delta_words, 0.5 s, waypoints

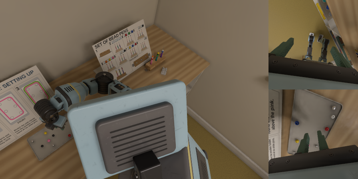R -324 891 327, 0 100 0, 96 0 -28, 25. L -126 697 -63, 0 100 0, 5 0 100, 110. Base. Camera 1741, 7 83 55, 100 -8 0

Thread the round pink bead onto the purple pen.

R left 58 down 22 near 56 tipaway 0 L right 0 tipaway 0
